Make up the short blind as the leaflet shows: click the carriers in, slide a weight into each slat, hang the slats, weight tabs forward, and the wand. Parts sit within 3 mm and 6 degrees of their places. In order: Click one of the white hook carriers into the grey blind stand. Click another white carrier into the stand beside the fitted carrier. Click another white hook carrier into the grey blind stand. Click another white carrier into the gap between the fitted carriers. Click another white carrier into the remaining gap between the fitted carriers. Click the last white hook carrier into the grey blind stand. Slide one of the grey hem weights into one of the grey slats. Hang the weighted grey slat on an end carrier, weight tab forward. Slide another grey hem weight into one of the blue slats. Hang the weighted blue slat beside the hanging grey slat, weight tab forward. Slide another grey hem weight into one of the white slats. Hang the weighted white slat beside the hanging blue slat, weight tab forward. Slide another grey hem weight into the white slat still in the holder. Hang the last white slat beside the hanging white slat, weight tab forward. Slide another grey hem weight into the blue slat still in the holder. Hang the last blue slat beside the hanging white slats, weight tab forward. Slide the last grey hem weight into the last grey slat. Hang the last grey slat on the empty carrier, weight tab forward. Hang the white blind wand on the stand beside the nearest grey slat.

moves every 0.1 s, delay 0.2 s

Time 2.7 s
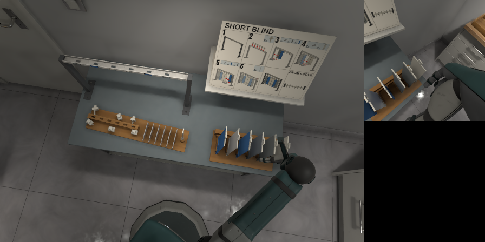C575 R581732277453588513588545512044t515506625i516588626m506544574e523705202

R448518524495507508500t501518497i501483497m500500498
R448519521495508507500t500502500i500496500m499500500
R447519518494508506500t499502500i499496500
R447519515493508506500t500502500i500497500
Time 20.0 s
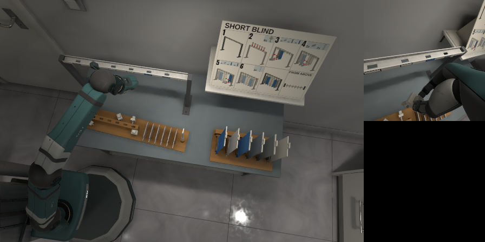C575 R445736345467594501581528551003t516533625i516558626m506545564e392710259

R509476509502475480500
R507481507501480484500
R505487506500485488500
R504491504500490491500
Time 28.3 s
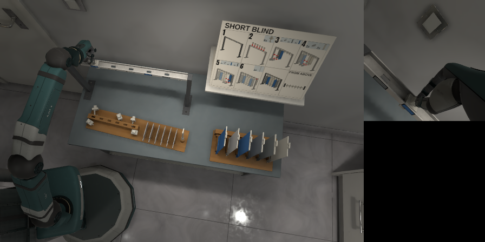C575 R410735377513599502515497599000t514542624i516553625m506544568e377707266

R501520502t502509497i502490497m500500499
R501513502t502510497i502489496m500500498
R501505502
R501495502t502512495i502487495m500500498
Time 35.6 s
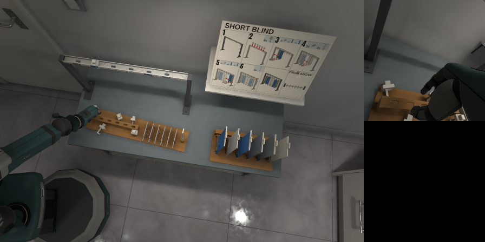C575 R400799335492599510573499568017t515525624i515570626m507544574e341704247

R540501502507515504500
R530500501505511503500
R520500500503507502500
R511500499502504500500
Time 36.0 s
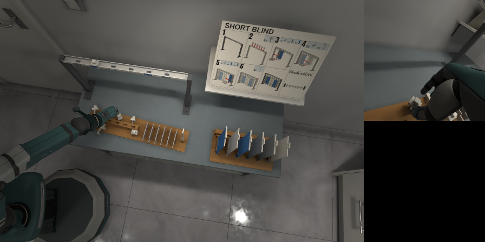C575 R417799337488597522587500549017t515525624i515570626m507544574e348709250

hold
hold
R500499500500500500500
hold
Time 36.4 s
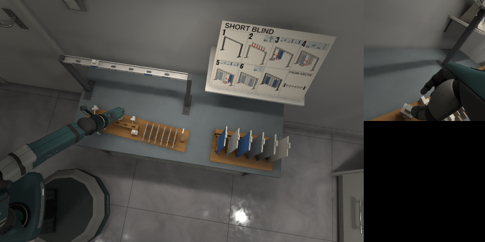C575 R423799338487596525590500543017t515525624i515570626m507544574e350710251

hold
R499513501
R498524503
R498526504
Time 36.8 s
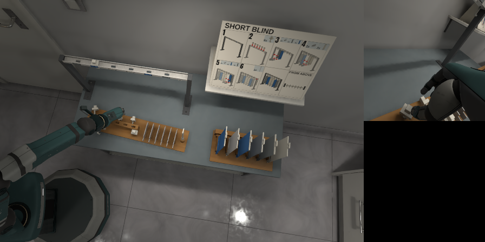C575 R423799338488596526590500543017t515525624i515570626m507544574e351711252

R499521503500499500500
R499517502
R499514501
R499508500
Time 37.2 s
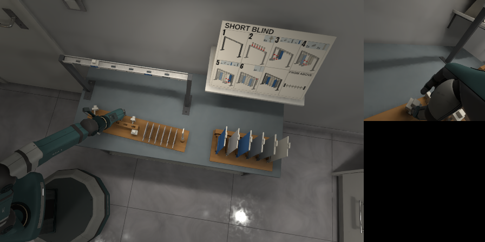C575 R422810339487596525590500544017t515525624i515570626m507544574e354714255

R500502500
hold
Rt500505500i500495500
hold
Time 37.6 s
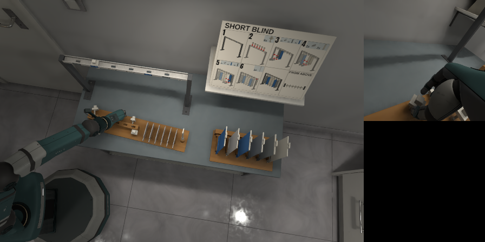C575 R422813339487596525590500544017t515525624i515570626m507544574e354715256

Rt500505500i500495500
Rt500504500i500495500
Rt500504500i500495500
Rt500504500i500494500
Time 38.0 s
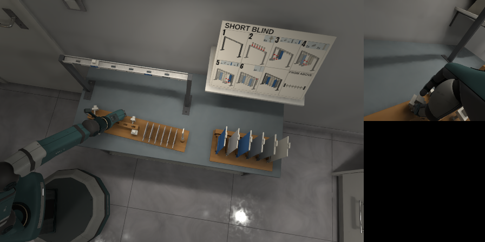C575 R422813339487596525590500544008t515530624i515564626m507544574e354715256

Rt500504500i501494500
Rt500504500i501494500
Rt501503499i501496498
Rt501506498i501493497m500500497
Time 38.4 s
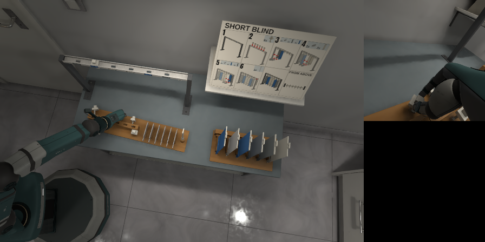C575 R422813339487596525590500544003t515533625i516559627m507544574e354715256

R500499500
R500493500t500509498i501491498m500500497
R500485500m500500497
R500480500m500500497
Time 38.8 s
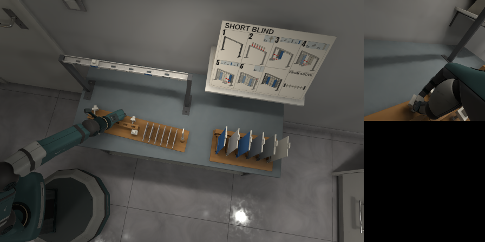C575 R422812339487596525590500544003t515533624i516558626m507544572e354715256

R500477500
R500472500t501508498m500500497
R500467499
R500471499
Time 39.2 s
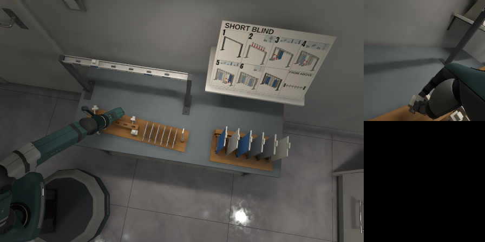C575 R422802339487596525590500544002t515534625i516558626m507544568e351711253

R500481500m500500497
R500490501
hold
hold
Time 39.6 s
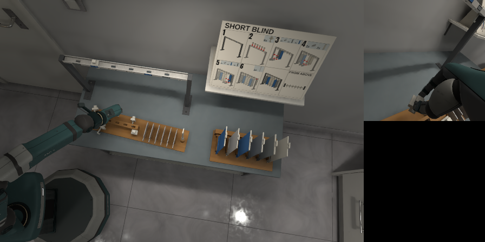C575 R422793339487596525590500544002t515534625i516558626m507544565e349709250

hold
R491495506500498500500
R480489514501496500500
R468482522501493499500
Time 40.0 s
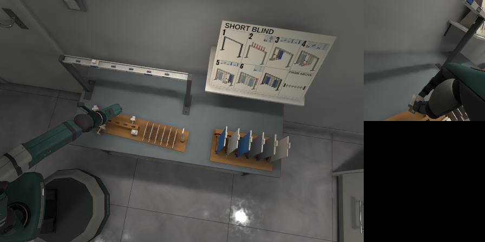C575 R422792340487596525590500545002t515534625i516558626m507544564e349709250

R459477527501491499500
R452472530501490499500
R447471531501489499500
R444470530501489499500
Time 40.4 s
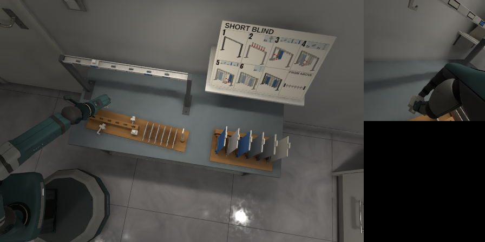C575 R407784349486596525584499554002t515534625i516558626m507544564e343707250

R442470528501489500500
R441470525501489500500
R441470523501488499500
R439470521501488499500
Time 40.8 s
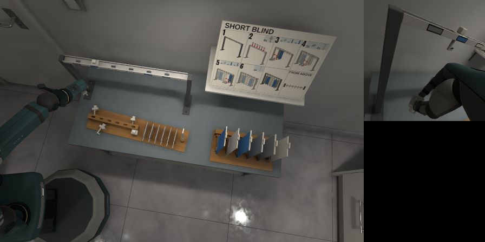C575 R381770362482596523573497569002t515534625i516558626m507544564e333703249

R439470519501488500500
R438470518500489500500
R438469516500489500500
R438468514500489500500t502508498m500501500
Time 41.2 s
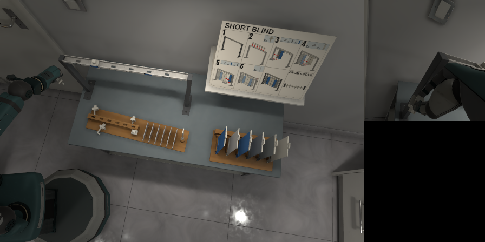C575 R358759368480596521561495579002t515534625i516558626m507544564e328702248

R438468512499489500500
R437468511499488500500
R437469509499489500500
R437469506498489501500
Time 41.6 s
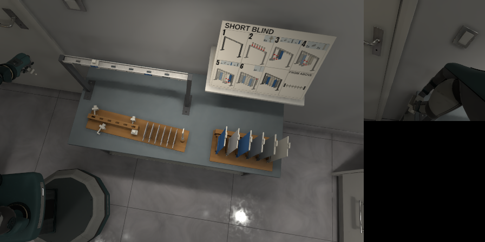C575 R329743374477596516545496589003t515533625i516558626m507545564e321702250

R437469503498489500500
R439470501499489500500
R442471499499490500500
R450475497499491500500
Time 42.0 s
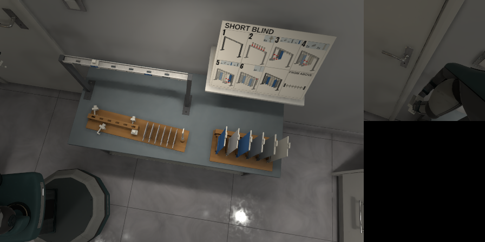C575 R304730375475596510530498595003t516533625i516558626m507545564e315704255

R459480497499493500500
R469485497500495500500
R478490497500496500500
R488496498
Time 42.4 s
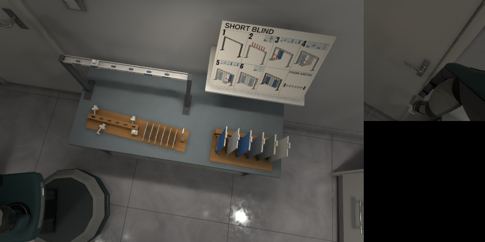C575 R287721373474596506519499598003t516533625i516558626m507545564e310707260

hold
hold
hold
B500500496
R500499500 B500500485
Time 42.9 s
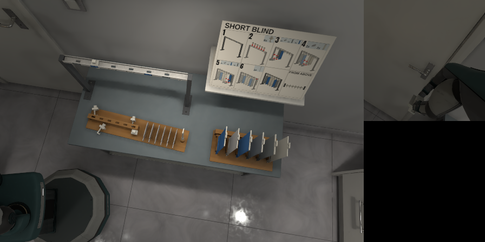C575 R284720373474597505517499599003t516533625i516558626m507545564e309708261

B500500475
R502500500 B500500476
R500500499 B501500488
B506500498
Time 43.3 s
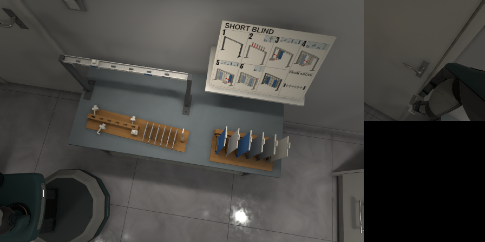C575 R292720373475597506522499598003t516533625i516558626m507545564e310708261

B515500501
B525500501
B535500501
B543500501
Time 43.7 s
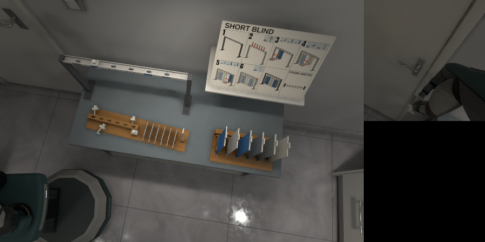C575 R297720374475597507523499597003t516533625i516558626m507545564e314708261

B550500501
B556500501
B562500501
B566500500
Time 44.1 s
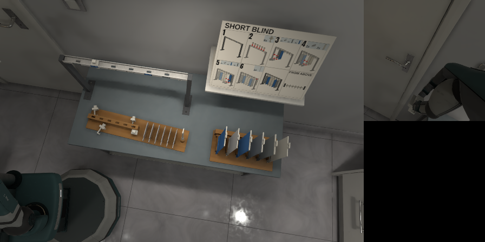C575 R316720374475597507523499597003t516533625i516558626m507545564e332708261

B568500500
B569500500
B570500501
B569500501
